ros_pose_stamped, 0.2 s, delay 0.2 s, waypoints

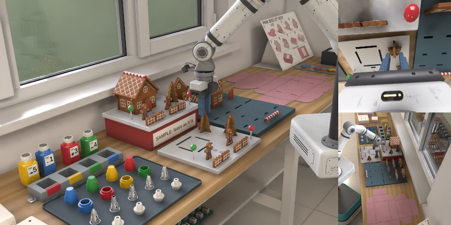R 229 502 97, 0 0 -100, 73 -68 0, 24. Base. Camera -1150 702 639, 93 -5 -36, -7 -100 -4
pose: {position: {x: 0.2289, y: 0.5021, z: 0.0971}, orientation: {x: -0.916, y: -0.400, z: -0.001, w: 0.000}}
gripper: {position: 0.0243}
base: {forward: 0.0000, left: 0.0000, turn_left: 0.000}

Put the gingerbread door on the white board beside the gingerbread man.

pose: {position: {x: 0.2361, y: 0.4986, z: 0.1466}, orientation: {x: -0.917, y: -0.400, z: 0.003, w: -0.001}}
base: {forward: -0.0002, left: 0.0000, turn_left: 0.000}
